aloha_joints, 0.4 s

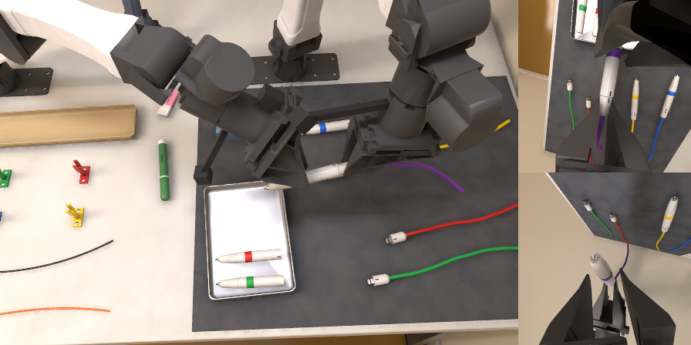R joints 60 53 38 28 80 -36, 389 289 172, 27 84 -47, -90 4 -44, 42. L joints -22 10 81 83 80 71, 384 356 186, 16 -12 -98, -99 -5 -15, 15. Camera 672 244 758, -44 -2 -90, 3 100 -4
[-0.385, 0.174, 1.412, 1.452, 1.400, 1.231, 0.20, 1.054, 0.922, 0.661, 0.487, 1.390, -0.623, 0.55]

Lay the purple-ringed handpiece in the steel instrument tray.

[-0.385, 0.174, 1.411, 1.452, 1.400, 1.231, 0.06, 1.054, 0.931, 0.646, 0.496, 1.388, -0.626, 0.27]
